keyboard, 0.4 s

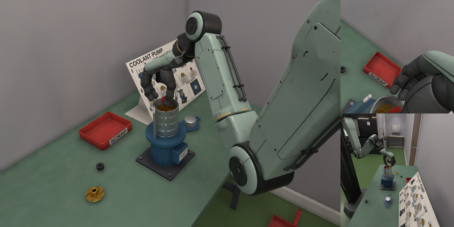R -29 413 669, 1 100 -1, -81 1 58, 35, tips 23 27 149, 30 82 150, 8 81 150, -13 49 79. Camera 678, 1 58 82, 100 -1 0

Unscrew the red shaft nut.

> d15 s2 x1 index 0 1 0 middle 0 1 0
